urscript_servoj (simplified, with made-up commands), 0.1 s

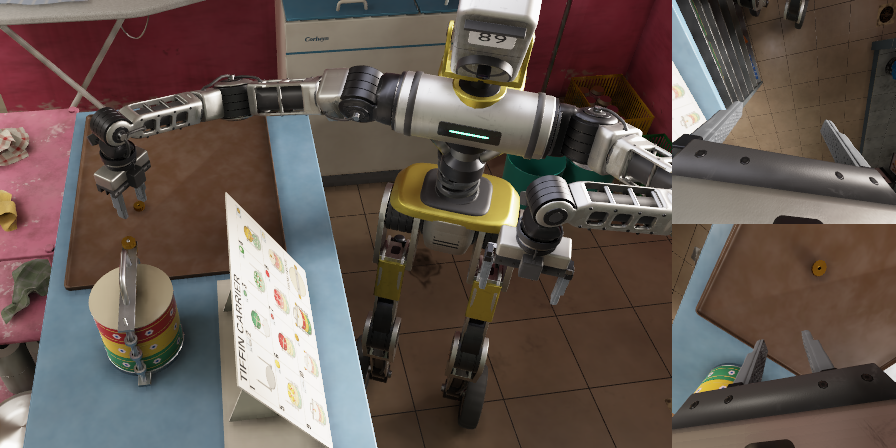R joints -20 71 43 73 -114 105 73, 269 -663 132, 0 0 -100, -97 23 0, 49. L joints 107 41 -87 113 -73 98 -107, 379 137 265, 0 0 -100, 0 100 0, 110. Torso joints 467. Base. Camera 1174 2 1189, -67 -16 -73, -26 96 3
right: servoj([-0.3412, 1.2340, 0.7476, 1.2828, -1.9950, 1.8331, 1.2823])
right: rq_move(140)
left: servoj([1.8630, 0.7212, -1.5242, 1.9667, -1.2742, 1.7026, -1.8692])
left: rq_move(0)
set_torso([0.467])
set_base([0.000, 0.000, 0.0000])

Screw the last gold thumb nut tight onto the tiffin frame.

right: servoj([-0.4071, 1.1932, 0.8239, 1.2630, -2.0282, 1.8141, 1.0516])
